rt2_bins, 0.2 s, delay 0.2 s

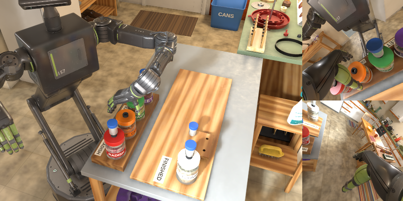R 359 -352 280, 0 0 -100, 100 0 0, 96, tips 15 -12 123, 21 106 124, 4 106 125, -13 107 122, -28 104 102. L 403 62 157, 0 0 -100, 88 48 0, 95, tips 15 8 124, 21 -102 125, 4 -102 125, -12 -102 122, -28 -101 104. Base. Camera 1112 -414 991, -56 48 -68, 65 76 0

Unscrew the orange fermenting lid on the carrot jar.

0 128 128 128 128 128 128 0 128 128 128 128 128 128 128 128 128 128 128 128 128 128 128 128 128 117 128 128 128 2 128 128 128 128 128 128 128 128 128 128 128 128 128 128 128 128 128 128
